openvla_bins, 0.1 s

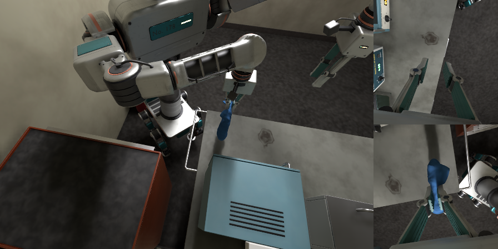R 178 -71 688, 3 50 87, -98 -18 13, 8. L 445 -161 570, -2 49 87, 21 -85 48, 36. Camera 1723, 2 -49 -87

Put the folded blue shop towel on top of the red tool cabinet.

125 130 123 128 127 126 12 128 128 128 128 128 128 64
